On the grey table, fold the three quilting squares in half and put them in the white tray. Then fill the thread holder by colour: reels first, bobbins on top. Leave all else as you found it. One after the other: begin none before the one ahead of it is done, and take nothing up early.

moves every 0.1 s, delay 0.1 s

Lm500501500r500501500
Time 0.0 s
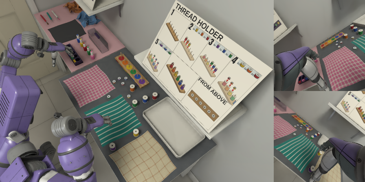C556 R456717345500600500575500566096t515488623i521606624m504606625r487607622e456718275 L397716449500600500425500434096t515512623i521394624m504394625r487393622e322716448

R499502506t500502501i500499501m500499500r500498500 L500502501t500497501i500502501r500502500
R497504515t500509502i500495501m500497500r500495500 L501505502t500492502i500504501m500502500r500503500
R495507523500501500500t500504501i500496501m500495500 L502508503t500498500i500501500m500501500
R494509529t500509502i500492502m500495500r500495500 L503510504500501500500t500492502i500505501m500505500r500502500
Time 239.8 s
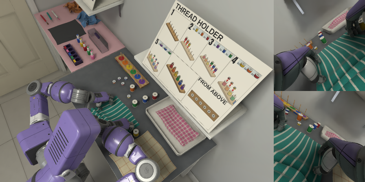C556 R482767366507600504585492552049t515515624i521579625m504579625r487579622e513719300 L455767403507600504415508448049t515485624i521421626m504421625r487420622e362741413

R500504500 L500504500
hold
hold
R502503501 L502502501
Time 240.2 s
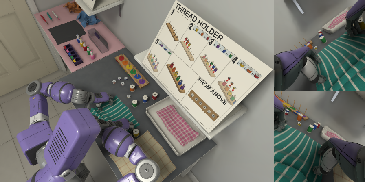C556 R482767366507600505585491552049t515515624i521579625m504579625r487579622e514719300 L455767403507600504415508448049t515485624i521421626m504421625r487420622e362741413

R503503501 L504502502
R504503502t501500500 L504502503
R505503502 L504502503t501498500
R504503502 Lt501496500
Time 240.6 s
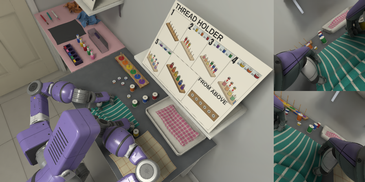C556 R483767367507600505585492552052t515512624i521579625m504579625r487579622e514719299 L456767404507600504415508448053t515489624i521421626m504421625r487420622e363741413

Lt501495500
R501500501t500506500 L501500500t501493500
R500498500t500507501 L500498500
R497498498 L497497498t500495500
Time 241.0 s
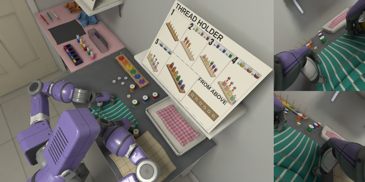C556 R484767367507600505585492552050t515514624i521579625m504579625r487579622e514720299 L457767404507600504415508448049t516485624i521421626m504421625r487420622e363741413

R493498496t500501500 L494498496t499500500
R492499495t500499499 L493499495t499502500
R493500496 L493500496
R495501497 L495501498
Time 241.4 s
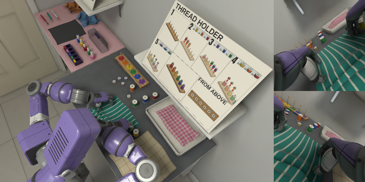C556 R481766365507600505585491552048t515516624i521579625m504579625r487579622e513719300 L454766403507600504415508448048t515484624i521421626m504421625r487420622e361741412

R498502499t500499500 L498503499
R500504500 L500504499
R501504500 L500503500
R500503500
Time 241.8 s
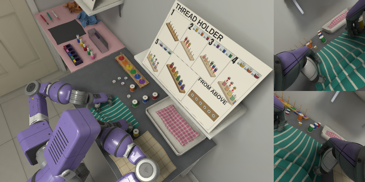C556 R481767365507600505585491552049t515515624i521579625m504579625r487579622e513719300 L453767402507600504415508448048t514485624i521421626m504421625r487420622e360741412

hold
R502503501 L502502501
R504503502t500499501 L504502502t501501500
R505503502 L504502503t501501500
R504503502 L504502503
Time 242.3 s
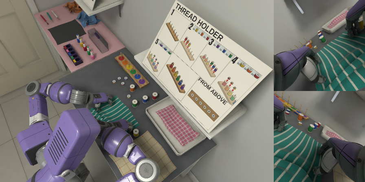C556 R481767365507600505585491552051t515513624i521579625m504579625r487579622e513719300 L454767402507600504415508448050t514487624i521421626m504421625r487420622e361741412

R503503502t500503500 Lt501498500
Rt500505500 Lt501496500
R501501501 L501500501t501495500
R501499500t500507500 L501498501t501494500
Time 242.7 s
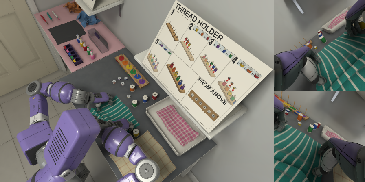C556 R482767366506600505585492552054t515510625i521579625m504579625r487579622e514719300 L455767403507600504415508448053t515490624i521421626m504421625r487420622e361741413

R498498498t500507500 L498497499t501495500
R494498496500500500500 L494498496t500499500
R492499496499500501500t500499500 L492499495500500500500t500501500
R493500496 L493500495499500501500
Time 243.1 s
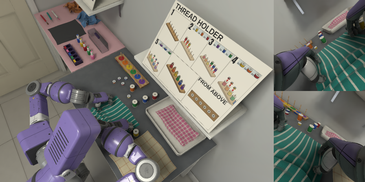C556 R481767365507600505585492552047t515517625i521579625m504579625r487579622e513719300 L454766403507600504415508448047t516484624i521421626m504421625r487420622e361741412

R496500497
Rt500498500 L498500499
hold
hold
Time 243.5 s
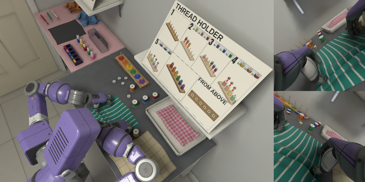C556 R479766364506600504585493552049t515515625i521579625m504579625r487579622e513718301 L452766401506600504415507447049t515485624i521421626m504421625r487420622e359740412

R499501499t500503500i500497500m500497500r500497500 Lt500497500i500503500m500503500r500503500
R497501499t501504499i500498500m500499500r500495500 L498501499t500496500m500501500r500507500
R497501498499500501500t501510498i500495499m500497499r500495500 L497501498500501501500t500490499i500506499m500503499
R497500498t500504500i500496500m500496500 L496500498t499497500i500505500m500504500r500503500
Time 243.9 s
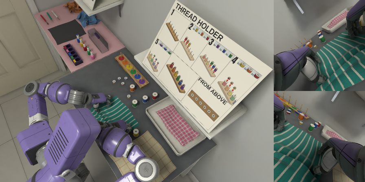C556 R478767364506600504585493552045t515517625i521577625m504577625r487576622e513718301 L451767401506600504415507447045t516483624i521424626m504423625r487423622e359740411

R498501499500500501500t500502500i500496500m500496500r500498500 L497500498499500501500t499498500m500505500r500502500
R497501499500500501500m500496501 L498501499i500501500m500499500
R499502499499500501500t500504500i500498500m500499500 L499503500499500501500t501492499i500504499m500501500r500505500
R500503500499500501500t500500501m500499500 L500504500t500499500i500502500r500502500
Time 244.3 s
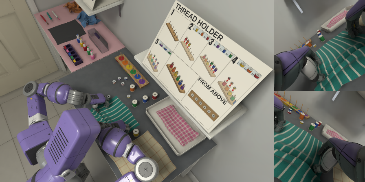C556 R477767363505600503585494552036t515522624i521572625m504573625r487573622e513719301 L450767400505600503415506448036t515479624i521428626m504427625r487428622e358740411

R500504501t500504500i500497500m500498500 L500504500500500501500t500496500i500504500m500503500r500505500
R500503500500500501500t500499500i501500500m500499500 L501503500500500501500t500504500i500498500m500501500r500498500
R500504500t500498500i500501500
Lt500505500i500497500
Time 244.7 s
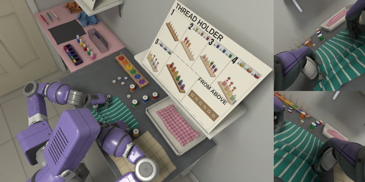C556 R477768363503600503585496552032t515524624i521570625m504571625r487573622e513719301 L450768400504600502415504448030t515475624i521432625m504428625r487431622e358740411

Lt500504501
Ri500499500r500499500 Lt500500501i500501500r500504500
R501503500 Lt500496500i500503500m500502500r500505500
Lt501492499i500505500m500503500
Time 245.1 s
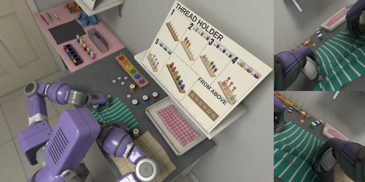C556 R477768363503600503585496552033t515524624i521571625m504571625r487572622e513720301 L450768400503600502415504448032t515475624i521429625m504428625r487431622e359740411

Rt501498501 Lt501494499r500503500
Rt501500500r500496500 Lt501491498i500504499m500503499
R501503501t501506499i500496499m500498499r500494500 L502502501t500495499r500503500
R502503501t501512498i500493499m500496499 L502502502t501492499i500504499m500503500
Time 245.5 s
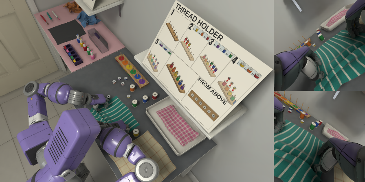C556 R477768363502600503585497552033t515523624i521571625m504571625r487570622e513720301 L450768400503600502415504448021t515470623i521435625m504432624r487435622e358740411

R503503501t502518496i500491498m500495499 L502501502
R504503502500500499500t502515497i500494499r500499500 L503502502t501488497i500506499m500504500r500501500
Rt501513496i500494498m500495499r500497500 Lt501489497i500506499m500505499r500503500
R502501501i500496500m500496500r500496500 L502501501t501489497i500506499m500505499
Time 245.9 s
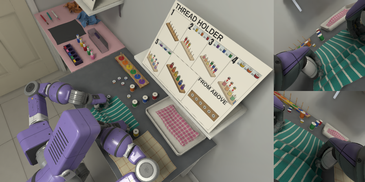C556 R478768364503600502585496552010t516538621i521561623m504565624r487566621e513720301 L451768401503600502415504448008t516461621i521440623m504436624r487437622e359741412

R502500501t500507498i500495499m500496500 L502501501t500496499r500503500
R502500501m500497500r500497500 Lt499501501i500501500r500503500
Ri500496500m500497500r500497500 Lt499504502i500499501m500501501r500503500
Rt500500501i500497500r500497500 Lt499505502i500498501m500500501r500503500
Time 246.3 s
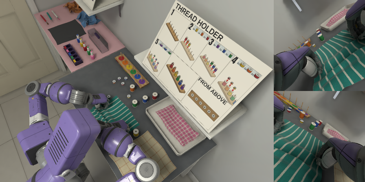C556 R479768364503600502585496552001t516544619i521558623m504561624r487561622e513720301 L452768401503600502415504448000t516457621i521444623m504440623r487441622e360741412

Rt500498501i500498500r500497500 Lt500505502i500498501
Rt500496502i499500500r500497500 Lt500505502i500497501m500499501r500499500
R501501500t500495503i500501501m500500501 L500501501t500507502i500496501m500498501r500496500
Rt500495502i500502501m500501501 Lt499509502i500495501m500497501r500494500
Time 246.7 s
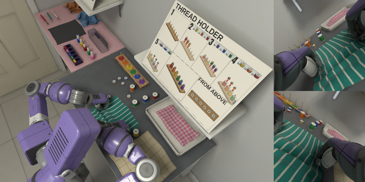C556 R479768364503600502585496552003t516541621i521557624m504559624r487557622e513720301 L452768401503600502415504448005t516460622i521442624m504440624r487442622e360741412

Rt499496502r500499500 L500501500t499509502i500496501m500497501
Rm500500501r500498500 Lt499510502m500497501
Rt499495502 Lt499510502
L500502500500500500500t499510502
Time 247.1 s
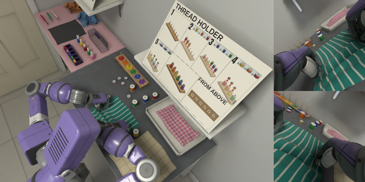C556 R479768364503600503585496552004t516540623i521559625m504559625r487555622e513720300 L452768401504600502415504448013t515465623i521437625m504437625r487437622e360741412

hold
Lt499509502m500501500
Rt499497501i500499500 Lt499509502m500501500
R500502500t500502500i500497500m500499500 Lt499510502
R501502501t500506498i500495499m500498499
Ri500495499m500497499r500499500
Rt500506498i500496499r500498500 Lt499509501
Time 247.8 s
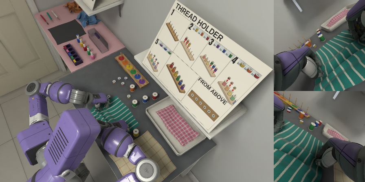C556 R479768364503600503585496552002t516540623i521556624m504558625r487555622e513720300 L452768401504600502415504448017t515469624i521437625m504437626r487437622e360741412

R501501501
Rm500499500 Lt499509501
R501501501t500506498m500499500
hold
Rm500499500
Ri499496499 Lm500499500r500499500
Rm500499500 L499502499
R501500500r500499500 Lt499508502i500498500m500498500r500498500
R501499500 L499501500m500499500e497496499
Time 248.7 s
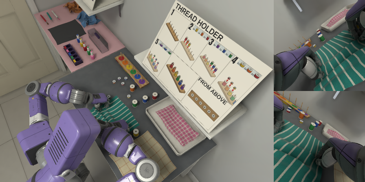C556 R479768364503600502585496552000t516541623i520555625m504555624r487553622e514720300 L452768401504600502415504448020t515471624i521437625m504436626r487436622e360741412

R500498500m500499499 L499500500t499509502i500498500m500499500
R500497500 Lt500508501
R500497500t501506498 L500500499t500506500i500499500m500499500r500499500
R500496500m500499500
